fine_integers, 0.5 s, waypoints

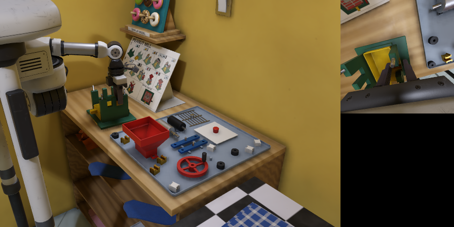R 628 207 104, 1 0 -100, -21 -98 0, 32. Base. Camera -77 -887 693, 61 65 -46, 73 -68 1
62802,20746,10449,-31224,3287,-107,3208,0,0,0

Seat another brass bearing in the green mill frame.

62749,20681,14628,-31313,3157,-37,3193,7,4,-1
